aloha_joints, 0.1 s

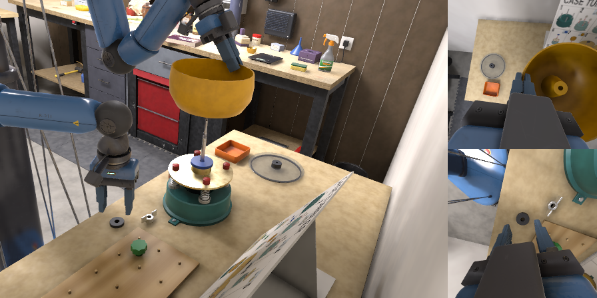R joints -30 5 85 0 -91 -90, 415 -18 54, 0 0 -100, 86 51 0, 50. L joints 5 11 133 -3 -109 -12, 528 263 372, 57 9 -82, -5 -99 -15, 6. Torso joints 845. Camera 904 -464 572, -40 79 -47, 85 51 12
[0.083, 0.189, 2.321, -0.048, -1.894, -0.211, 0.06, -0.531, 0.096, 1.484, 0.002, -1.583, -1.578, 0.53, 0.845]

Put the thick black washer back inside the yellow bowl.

[0.086, 0.170, 2.324, -0.042, -1.886, -0.212, 0.00, -0.531, 0.095, 1.486, 0.002, -1.583, -1.576, 0.53, 0.845]
